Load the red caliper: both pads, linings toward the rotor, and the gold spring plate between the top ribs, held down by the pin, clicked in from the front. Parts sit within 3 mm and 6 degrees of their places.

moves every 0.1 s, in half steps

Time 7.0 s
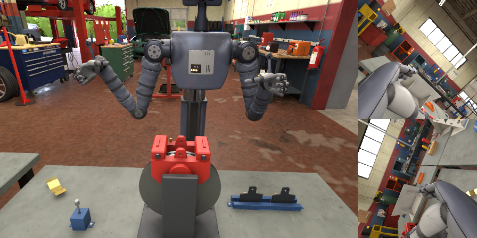C523 R418536458566487426430524433096t515488623i521606624m504606625r487607622l472604602e447604521 L569538422418497444444522580096t515512623i521394624m504394625r487393622l472396602e607605522

hold
R500496500 L500496500
R500484500e500484500 L500484500e500484500
R500470500e502468500 L500470500e500468502
R500458502e500458500 L500456502e500458500
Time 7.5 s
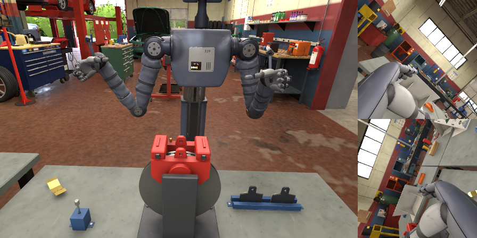C523 R418532457566487426430524433096t515488623i521606624m504606625r487607622l472604602e446601521 L569533422418497444444522580096t515512623i521394624m504394625r487393622l472396602e607601522

R500448502e490456500 L500448502e500458490
R500448500e489454498 L500448500e499458488
R500456498e496458499 L500456498e499458496
R500460500e502460500 L500462500e500458502
R500460500e502460501 L500462500e501460504
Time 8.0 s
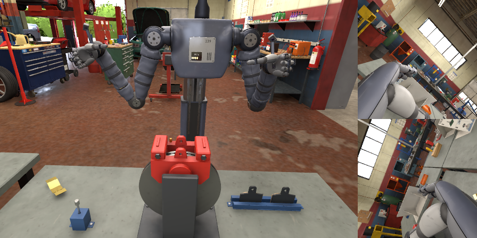C523 R418519458566487426430524433096t515488623i521606624m504606625r487607622l472604602e445589520 L569520422418497444444522580096t515512623i521394624m504394625r487393622l472396602e607590520

R500458502e502460501 L500458502e500458500
R500460500e502458500 L500458500e498458500
R500460500e502458500 L500460500e499458502
R500460500e502458500 L500462500e500458502
R500466500e509462502 L500466500e502460508
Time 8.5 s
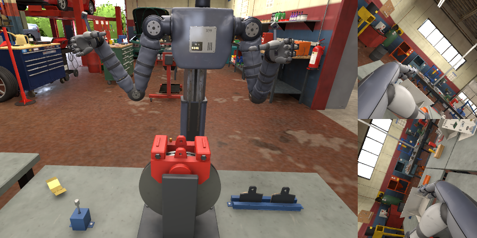C523 R418509458566487426430524433096t515488623i521606624m504606625r487607622l472604602e445578521 L569511422418497444444521580096t515512623i521394624m504394625r487393622l472396602e606579520

R500478500e513470501 L500478500e501466512
hold
hold
hold
hold
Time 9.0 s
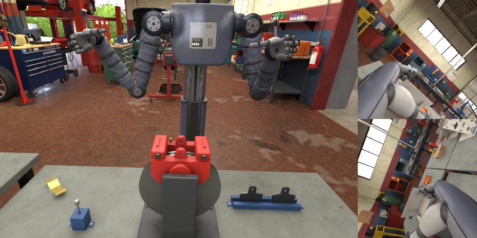C523 R418507457566487426430524433096t515488623i521606624m504606625r487607622l472604602e447575521 L569508422418497444444521580096t515512623i521394624m504394625r487393622l472396602e607575522

hold
B503500497
B513500487
B526499474
B533499467
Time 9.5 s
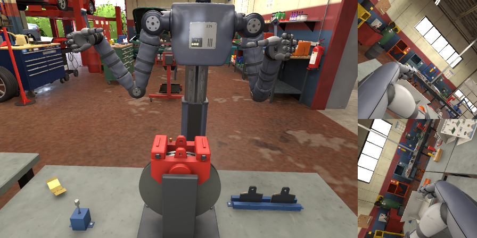C523 R414506458562487423427524436096t515488623i521606624m504606625r487607622l472604602e446574518 L563507414415497448449522583096t515512623i521394624m504394625r487393622l472396602e606575514

R497504486 B529499473
B516500486
R503496512
hold
hold
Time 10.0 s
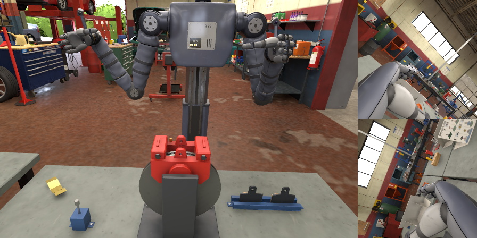C523 R410506455560487421424524439096t515488623i521606624m504606625r487607622l472604602e445574515 L557508406413497451452522585096t515512623i521394624m504394625r487393622l472396602e604575502

hold
hold
hold
hold
hold
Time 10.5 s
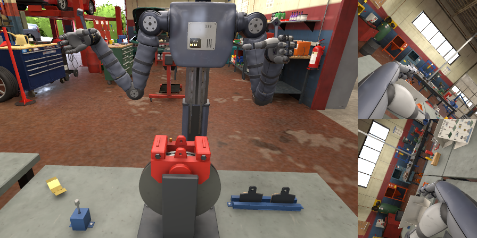C523 R410506454560487421424524439096t515488623i521606624m504606625r487607622l472604602e445575515 L558508406413497451452522585096t515512623i521394624m504394625r487393622l472396602e604575502

hold
hold
Li499500500m500505500r500501500
Li497500500m500529496r500518501l500505503
Li495500500m501554477r501547490l503533506
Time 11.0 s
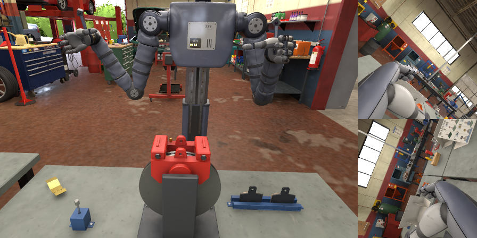C523 R410507454560487421424524439096t515488623i521606624m504606625r487607622l472604602e445575515 L557508405413497451452521585094t515512623i519394624m504412624r487404623l472399604e604575502

Li495500500m502553460r502563461l507560489
Lm502532455r502545449l507558460
Lm501511470r501519456l502531454
Lr501503480l501506468
Lr501501494l500499489
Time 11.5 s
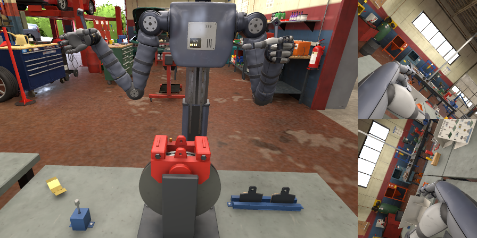C523 R410507454560487421424524439096t515488623i521606624m504606625r487607622l472604602e445574515 L558508405413497451452521585072t515512623i515395624m506456575r490460568l478461564e604575502

Lr500500498l501500496
hold
L502508493504498499500t500494502i500512502r500500499
L509530477511492495500t500488502i500517502
L517552461519488491500t500489501i500516501
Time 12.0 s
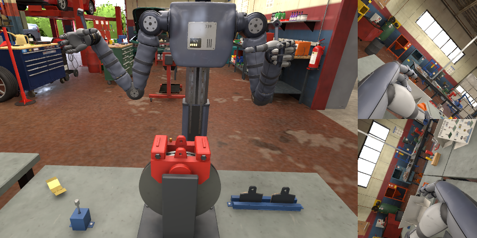C523 R410506454560487421424524439096t515488623i521606624m504606625r487607622l472604602e445574515 L558511404414500449450519584061t515507625i515405626m506456574r490460566l479461560e603575502

L521566450526484488500t500489500i500511500
L522570447529482485500t500491500i500511500
L521572450529482485500t500490500i500512500
L518570457529482485500t500489500i500510500e488500476
L518564465530480487500t500491500i500505500e507494476
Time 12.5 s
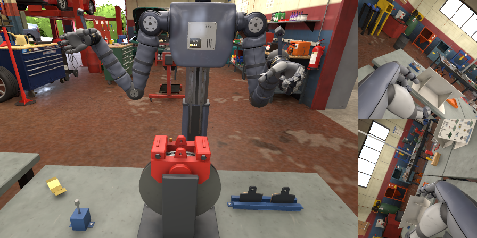C523 R410507454560487421424524439096t515488623i521606624m504606625r487607622l472604602e445575515 L564530390424524440439505579036t515491625i515423626m506456574r490460566l479461560e599575497

L519560477530480487500t500491500i500502500e507494476
L518554489529480485500t500500499i500505499e493498481
L515550501531482484500t501488498i502516497m500500498r500499498l500499498
L514544509529482485500t500497500i499500500m501500500r500500499l500499500
L516544515530482487500t500488499i500508499m500500499r500500499l500500499e501496485
